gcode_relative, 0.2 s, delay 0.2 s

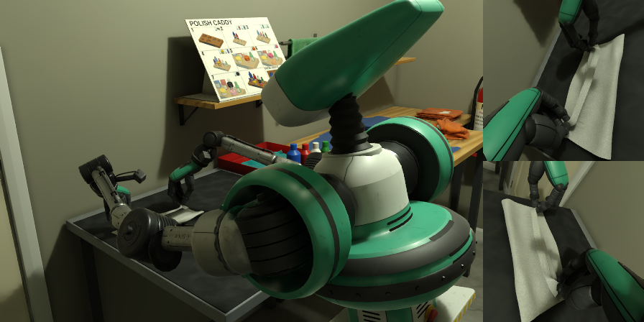R 718 -113 837, 0 1 -100, 74 67 0, 0, tips 16 47 121, 20 61 126, 4 58 125, -13 53 122, -27 55 109. L 732 90 837, 0 0 -100, -66 75 0, 0, tips 16 -47 121, 20 -58 125, 4 -55 123, -12 -53 122, -28 -56 109. Base. Camera -290 663 1365, 66 -68 -30, -73 -69 -3

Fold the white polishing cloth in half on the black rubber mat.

T1 G91 G1 X0.6 Y0.1 Z-2.0
T2 G91 G1 X1.5 Y-0.4 Z-2.4
